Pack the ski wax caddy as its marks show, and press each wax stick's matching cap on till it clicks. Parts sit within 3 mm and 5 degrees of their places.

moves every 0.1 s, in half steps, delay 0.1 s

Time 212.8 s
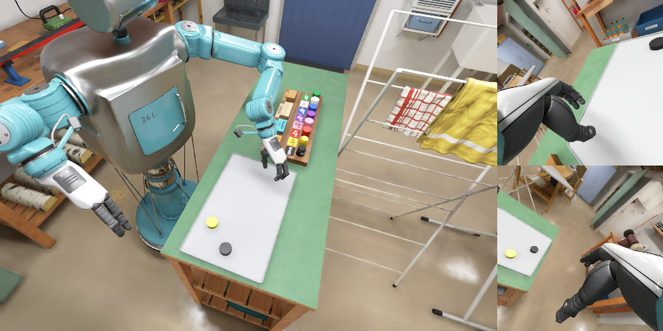C551 R429625313500600500582500442096t515488623i521606624m504606625e343603310 L525675382499600500435500576048t515485624i524422625m507422625e525622472

L411500428e482512407
L409500429500502500500e475512405
L409500429e469510405
L412502430500502500500e460510406
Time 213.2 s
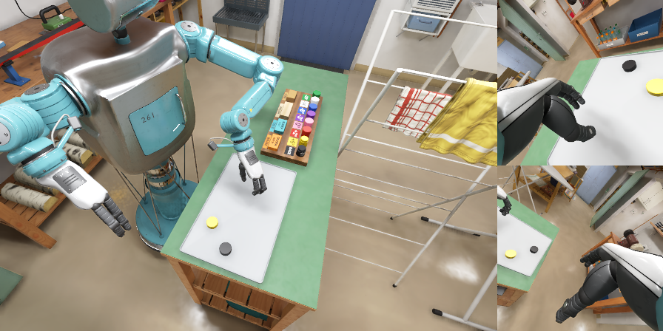C551 R429625313500600500582500442096t515488623i521606624m504606625e343602310 L506675366500600500436500577048t515485624i524422625m507422625e521625453

L412506430500502500500e453510408
L412516432500502500500e446514413
L421534440500502500500e444522426
L435548450500502500500e448528444
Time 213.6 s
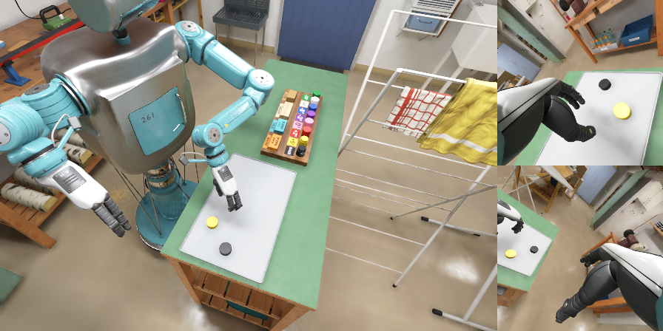C551 R429625313500600500582500442096t515488623i521606624m504606625e343603310 L485677350500600500437500578048t515485624i524422625m507422625e508629430

L460550469e462526468
L482542485498502501500
L497524497
hold
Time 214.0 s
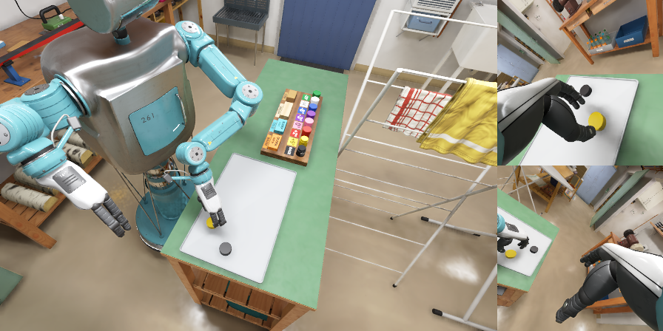C551 R429625313500600500582500442096t515488623i521606624m504606625e343603310 L478686344500600500438500578048t515485624i524422625m507422625e503632425

L500500500
hold
hold
L501512502
L501526502502500499500
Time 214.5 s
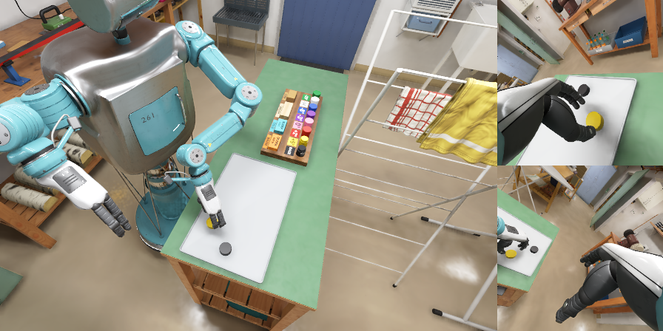C551 R429625313500600500582500442096t515488623i521606624m504606625e343603310 L477687344500600500438500578048t515485624i524422625m507422625e503633425

L501536502
L499536503t500497500i500503500m500502500
L501530502t500495500i500505500m500504500
L500522500
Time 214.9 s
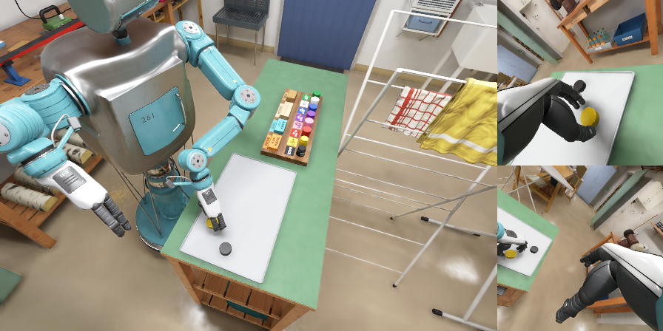C551 R429625313500600500582500442096t515488623i521606624m504606625e343603310 L478694345500600501438499578047t515485624i524422625m507422625e501636426

L500512500t500496500i500505500m500504500
L500504500t500497500i500504500m500504500
L500500500t500497500i500504500
Lt500497500i500504500m500504500
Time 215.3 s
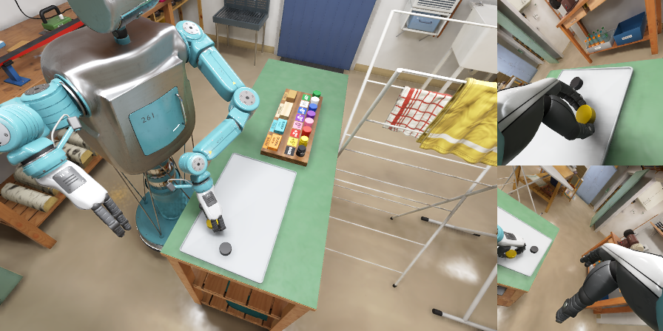C551 R429625313500600500582500442096t515488623i521606624m504606625e343603310 L478697345500600501438499578037t515480624i524428625m506427625e501638426

Lt500501500i500499500m500504501
hold
Lt500492499i499504499m500501499
Lt502477495i499512498m500507497
Lt502471492i498514497m499510496
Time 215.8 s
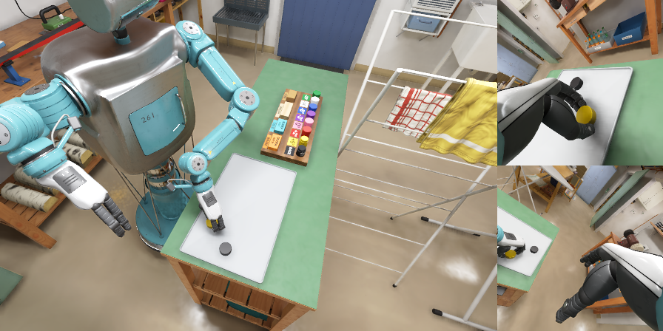C551 R429625313500600500582500442096t515488623i521606624m504606625e343603310 L478696345500600501438499578035t515480624i524429625m506431625e501638426

L500492500t502474492m499511496
L501478502t502473492i498515496m499513495
L506454506i499516496m500514495e518474503
L515432512t503472491e528460508
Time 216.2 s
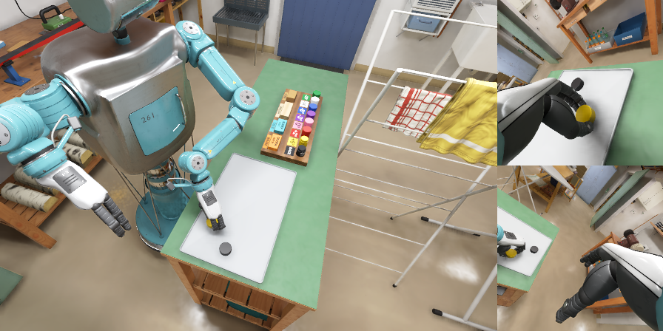C551 R429625313500600500582500442096t515488623i521606624m504606625e343603310 L478694345500600501438500578031t515476624i523430625m506430625e501637426

L530422528
L545428546500498500500t503470490
L558444561500496500500t503468489i497516495m499515495
L567464570500494500500t504465487i497518494m499517494e552480574
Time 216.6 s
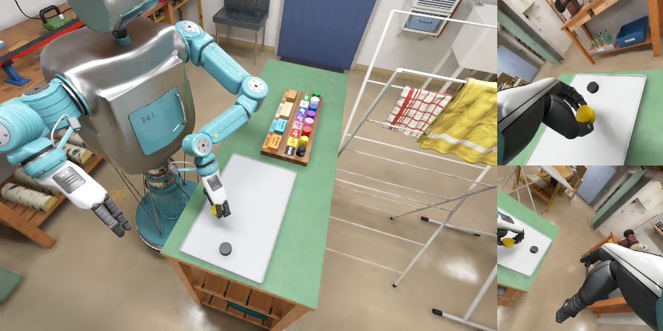C551 R429625313500600500582500442096t515488623i521606624m504606625e343603310 L483680350500600500438500578031t515477624i525431625m507431625e509629431

L573482575500494500500t504464486i497519494m499517493e549482585
L576494576500494500500e543486591
L576500578t504467488i497517495m500516494e535490594
L576502578502496499500t504466487i497518494e528492596
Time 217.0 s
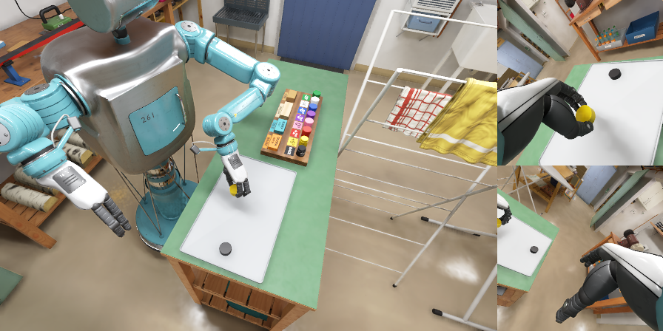C551 R429625313500600500582500442096t515488623i521606624m504606625e343602310 L498675366500600499435501576030t515476624i524431625m506431625e519626449

L576500578502496499500t504472491i498515496m500513495e521488596
L574500579501494502500i498514496e514486599
L574500579501494502500m499513495e507486597
L576500576t503473492e500484595
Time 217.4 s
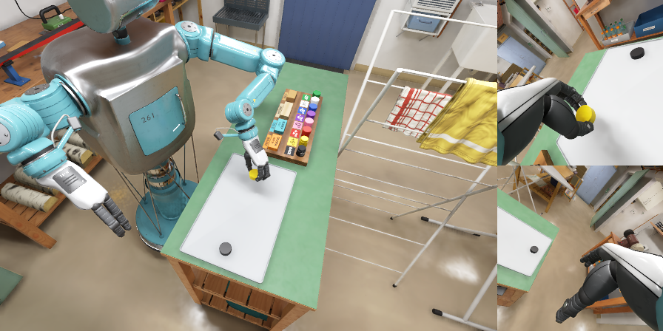C551 R429625313500600500582500442096t515488623i521606624m504606625e343603310 L514675383500600500432500573031t515477624i524431625m507431625e524623470

L576502576502496499500t502474492m499512496e495486592
L576500576500494500500t503472491i498515496m499513495e490482590
L574500579500494500500t503468489i498516495m499515494e485482583
L574500579t503470490m500514495e481482576
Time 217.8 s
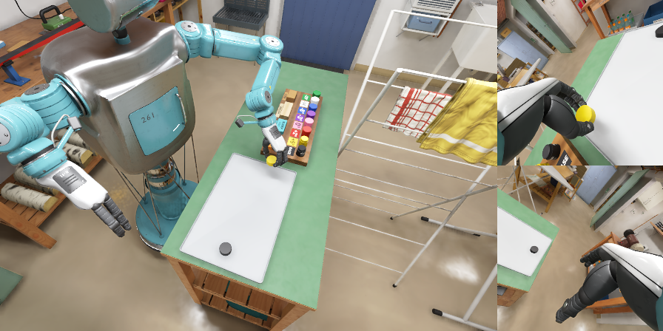C551 R429625313500600500582500442096t515488623i521606624m504606625e343603310 L530675399500600500430500571031t516477624i524431625m506431625e523620489

L576500578500496500500t503469489e478482573
L576500576500494500500t503465487i498518494m500516493e477482564
L576502576500494500500t504464486i497519494m499517493
L576502576
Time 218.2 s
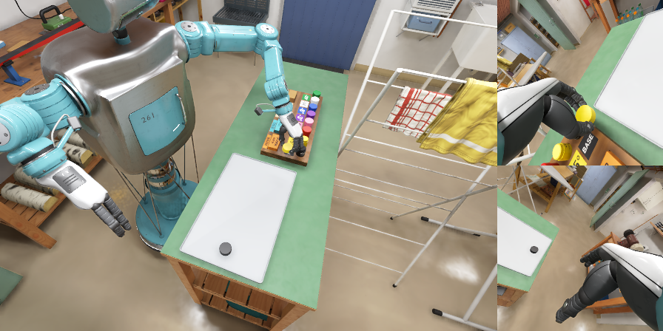C551 R429625313500600500582500442096t515488623i521606624m504606625e343603310 L546675415500600500427500569030t515477624i524431625m507431625e519616505

L573506575499496498500
L567512570
L552518556502496499500
L535524537502494499500
